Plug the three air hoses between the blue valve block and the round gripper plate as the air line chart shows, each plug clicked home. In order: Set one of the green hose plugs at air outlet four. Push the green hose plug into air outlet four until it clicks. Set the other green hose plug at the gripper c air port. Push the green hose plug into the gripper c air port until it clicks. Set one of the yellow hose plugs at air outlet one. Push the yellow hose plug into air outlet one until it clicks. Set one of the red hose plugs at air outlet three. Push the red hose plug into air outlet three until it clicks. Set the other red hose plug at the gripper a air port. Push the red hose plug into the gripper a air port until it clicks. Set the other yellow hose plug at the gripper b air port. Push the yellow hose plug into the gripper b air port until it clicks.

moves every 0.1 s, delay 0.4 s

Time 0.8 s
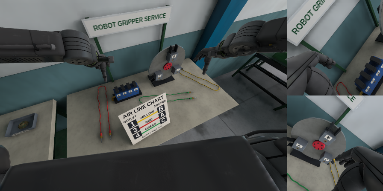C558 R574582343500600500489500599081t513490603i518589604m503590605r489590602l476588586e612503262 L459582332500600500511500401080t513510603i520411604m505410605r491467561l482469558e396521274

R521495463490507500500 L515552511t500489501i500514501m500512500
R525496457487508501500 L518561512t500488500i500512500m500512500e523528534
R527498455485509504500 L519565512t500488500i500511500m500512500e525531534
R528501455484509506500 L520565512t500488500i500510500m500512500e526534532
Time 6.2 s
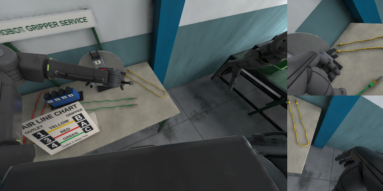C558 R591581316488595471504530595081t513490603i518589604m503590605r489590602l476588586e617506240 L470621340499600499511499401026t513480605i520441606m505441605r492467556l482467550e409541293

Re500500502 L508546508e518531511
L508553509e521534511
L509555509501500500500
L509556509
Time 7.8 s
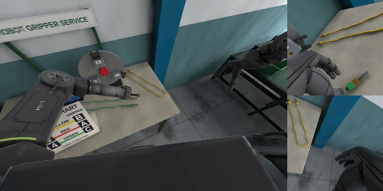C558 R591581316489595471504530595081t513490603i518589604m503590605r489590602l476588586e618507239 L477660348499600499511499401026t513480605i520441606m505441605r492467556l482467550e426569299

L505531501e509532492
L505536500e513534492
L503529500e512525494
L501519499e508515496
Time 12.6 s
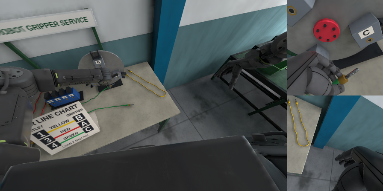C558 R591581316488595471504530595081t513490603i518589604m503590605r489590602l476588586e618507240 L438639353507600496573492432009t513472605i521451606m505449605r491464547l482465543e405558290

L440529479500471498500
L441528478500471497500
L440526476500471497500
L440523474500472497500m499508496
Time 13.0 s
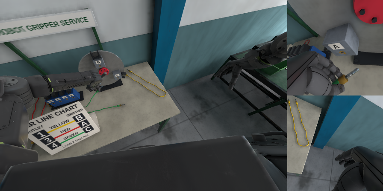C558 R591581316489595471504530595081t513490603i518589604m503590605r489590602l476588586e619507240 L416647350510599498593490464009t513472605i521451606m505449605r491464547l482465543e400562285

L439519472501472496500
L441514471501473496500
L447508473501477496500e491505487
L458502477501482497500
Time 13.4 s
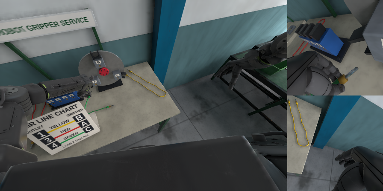C558 R591581316489595471504530595081t513490603i518589604m503590605r489590602l476588586e619507240 L397656343514599502599486497009t513472605i519451606m506450605r491464547l482465543e397568280

L474499485501489498500
hold
L496499497
hold
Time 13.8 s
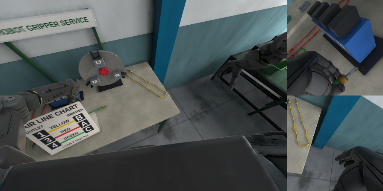C558 R591581316489595471504530595081t513490603i518589604m503590605r489590602l476588586e619507240 L377662335517598507594482528009t513472605i519451606m505450604r491464547l482465543e394572275

hold
L501499499500500500500
L500499501t502478491i499514495m500508497
L499497504
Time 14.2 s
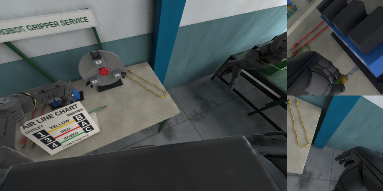C558 R591581316489595471504530595081t513490603i518589604m503590605r489590602l476588586e619507240 L370662331518598510591479537009t514472605i519451606m505450604r491464547l482465543e392571273

L498497505
L498497506
L498499505
L498499505
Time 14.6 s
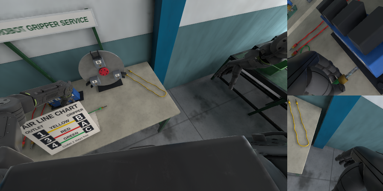C558 R591581316489595471504530595081t513490603i518589604m503590605r489590602l476588586e619507240 L370662332518598510591479537009t514472605i521451606m506450605r491464547l482465543e392571273

L498500505501500500500
L497499505502501501500
L497499506
L496499508
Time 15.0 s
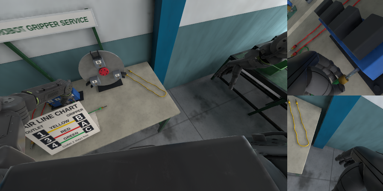C558 R591581316489595471504530595081t513490603i518589604m503590605r489590602l476588586e619507240 L370661334518598510591480537009t513472605i522452606m506450605r491464547l482465543e394572275

L496500510
L497500511t509478491m499510495
L497499510t513479492i495513494
hold
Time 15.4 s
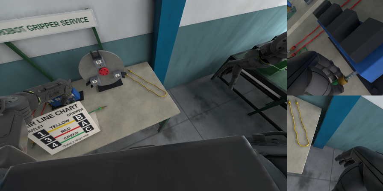C558 R591581317489595471504530595081t513490603i518589604m503590605r489590602l476588586e619507240 L369661336518598511591480536009t510472604i522452606m506449605r491464547l482465543e395573277

hold
Lt508480492i498509496
Lt505478491i499510496
hold
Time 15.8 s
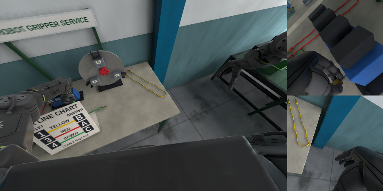C558 R591581317489595471504530595081t513490603i518589604m503590605r489590602l476588586e619507240 L368662339518598511591479536007t510471604i520454605m506449605r491464547l482465543e398575279

hold
hold
hold
L499499498500501500500
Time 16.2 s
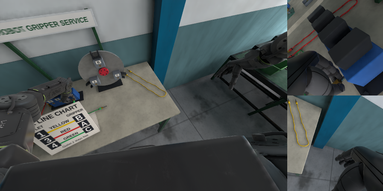C558 R591581316489595471504530595081t513490603i518589604m503590605r489590602l476588586e619507239 L367661339518598511591480535007t514472604i519454605m506450605r491464547l482465543e399575279

L498499498
L497499498500502500500
L497499499
L497499500
L498499501501500500500
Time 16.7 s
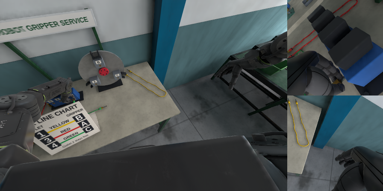C558 R591581316489595471504530595081t513490603i518589604m503590605r489590602l476588586e619507239 L367662339518598511591480535007t514472604i520454605m506450605r491464547l482465543e398575279

L498499501503499501500
L498499500504499502500
L498499500505500502500
L498499500505500502500
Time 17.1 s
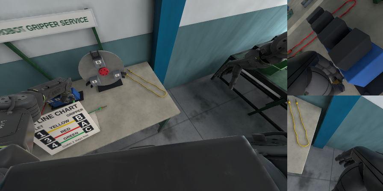C558 R591581316489595471504530595081t513490603i518589604m503590605r489590602l476588586e618507240 L367661339518598510592480533007t513472604i520454605m506450605r491464547l482465543e399575279

hold
hold
Li498508497
hold
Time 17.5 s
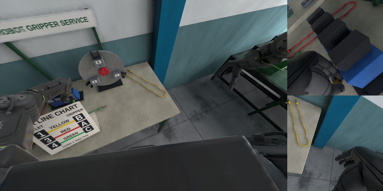C558 R591581316489595471504530595081t513490603i518589604m503590605r489590602l476588586e618507240 L367661340516598514592480533007t513472604i520454605m506450605r491464547l482465543e398575278

hold
Lt503488496i499504498m499505498
L498500499t501500500i501500500m500501500
Lt500501500i500499500m500499500
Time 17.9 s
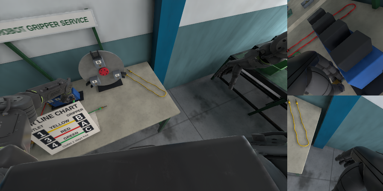C558 R591581317489595471504530595081t513490603i518589604m503590605r489590602l476588586e618507240 L367661340515597517592480532007t513472604i519454605m506450605r491464547l482465543e396574278

Lt501501500i500498500m501498500
Lt501501500i500497500m500497500
L500499498t501501500i500497500m500497500
Lt501503499i500492500m500495500r500500501l500501503
L501499498m500497500r500502505
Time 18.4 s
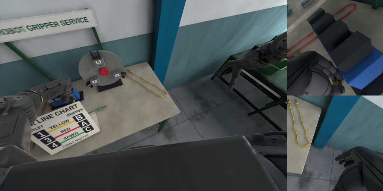C558 R591581317489595471504530595081t513490603i518589604m503590605r489590602l476588586e619507240 L366661340515597517592480532010t512475605i520454605m506450605r491464547l482465543e397574277

L502500494r500501504l501501505
L504500489499499499500t500499500m499499500
L506500485i501499500r500500502l500500502
L507500484499499499500l500500501
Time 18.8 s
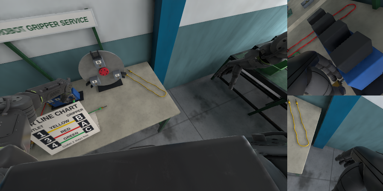C558 R591581316489595471504530595081t513490603i518589604m503590605r489590602l476588586e619507240 L366661340515597517592480532017t512477605i519449605m506446605r491464547l482465543e396574277

L507500483499499499500r500500502l500500501
L507500484498499499500
L506500484r500500502l500500501e493493494
L506501485
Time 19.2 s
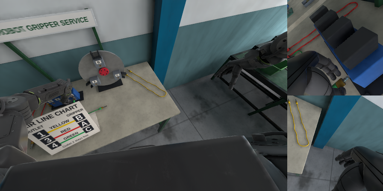C558 R591581316489595471504530595081t513490603i518589604m503590605r489590602l476588586e619507240 L368662338516597516592479533021t513478604i519444605m505444605r491466552l482466548e394573275

L505500489
hold
hold
hold
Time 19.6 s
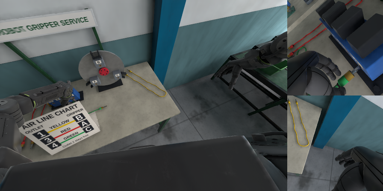C558 R591581316489595471504530595081t513490603i518589604m503590605r489590602l476588586e619507240 L370662333516598515592480535021t513477604i520444605m505444605r491466554l482466549e391571272

L500500499499500500500
hold
hold
L500499499
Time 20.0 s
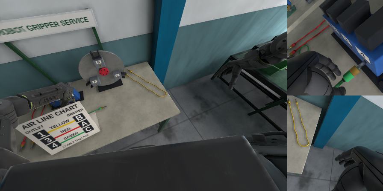C558 R591581316489595471504530595081t513490603i518589604m503590605r489590602l476588586e619507240 L371662330516598515591479535021t513477604i520444605m505444605r491466555l481466549e390570270

Lt500499500i500501500m500501500l501501501
L501499499t500496500i500504500m500504500
hold
L502500499t500496500i500505500m500504500r500500501
Lt500496500i500505500m500504500
Lt500496500i500505500m500504500
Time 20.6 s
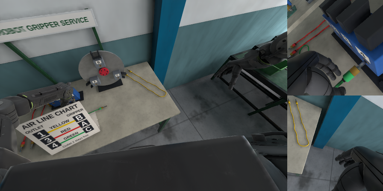C558 R591581316489595471504530595081t513490603i518589604m503590605r489590602l476588586e619507240 L371662330516598514591480535021t513477604i520444605m505444605r491466555l482467550e390570271

Lt500496500i500505500m500504500
Lt500496500i500505500m500504500
Lt500496500i500505500m500504500
L499499500t500495500i499501500m500504500
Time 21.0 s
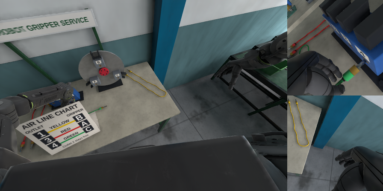C558 R591581316489595471504530595081t513490603i518589604m503590605r489590602l476588586e619507240 L371662330516598514592480535011t513473604i520449605m505449605r491466556l482467550e390570271

L498498501t500493499m500505500
L498498503t500492499m500506499
L498498504t500497499m500506499
L498498505t500495499i500503499m500503499
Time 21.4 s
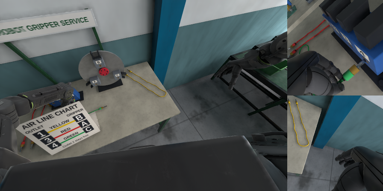C558 R591581316489595471504530595081t513490603i518589604m503590605r489590602l476588586e619507240 L371662330516598514592480535004t513470605i521454606m505453605r491466556l482467550e390570271

L498498506t501485495i499508497m499507496r500500499l500500499
L498499506t503473489i498512495m499511493r500500497l500500498
L498499506t505465482i496516493m498516490l501500498
Ll501500498
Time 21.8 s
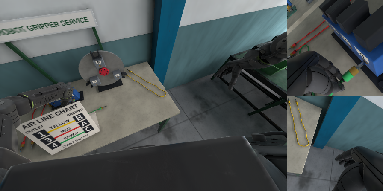C558 R591581317489595471504530595081t513490603i518589604m503590605r489590602l476588586e619507240 L371662331516598514591480535003t512470606i520453606m505456607r491466556l482467550e390570272

Lm497515491r500500498l501499498
Lr500500498
Lr500500498l500500498
L500500502r500500498l500500498
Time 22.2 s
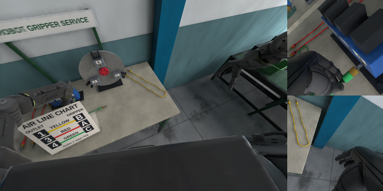C558 R591581317489595471504530595081t513490603i518589604m503590605r489590602l476588586e619507241 L370662332516598514592480535001t512469606i521455606m507456606r491466553l482467549e391571273

Lr500500498
Lr500500498l500500498
L499499503r500499498l500499498
L498499506
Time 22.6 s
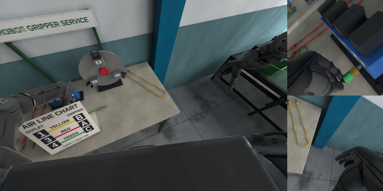C558 R591581317489595471504530595081t513490603i518589604m503590605r489590602l476588586e619507241 L370662333516598514591480535001t512469606i521455606m506456606r491466551l482467546e391571273

L497499509r500499498
L496499512r500499499l500499499
L495499514501500500500r500499499
L495500515
L495500515
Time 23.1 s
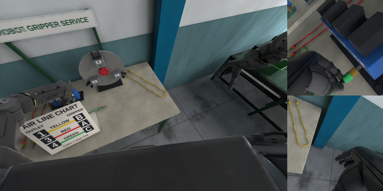C558 R591581317489595471504530595081t513490603i518589604m503590605r489590602l476588586e619507241 L369662333516598513591480535001t512469606i521455606m506456606r492465548l482466544e392571274

L497500511
L498499508
hold
L498500508
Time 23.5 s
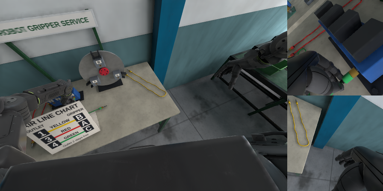C557 R591581317489595471504530595081t513490603i518589604m503590605r489590602l476588586e618507241 L368662336517598513591480535001t512469606i521455606m506456606r492464547l482465543e394573277

hold
hold
L500500504
L502500500
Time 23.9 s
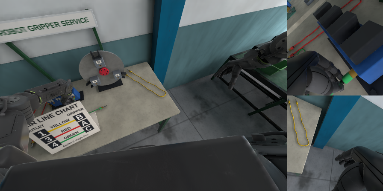C557 R591581317489595471504530595081t513490603i518589604m503590605r489590602l476588586e618507242 L368662337516598513591480535001t512470606i521455606m506456606r492464547l482465543e395574278

L503500497
L503500496
L503500496
hold
hold
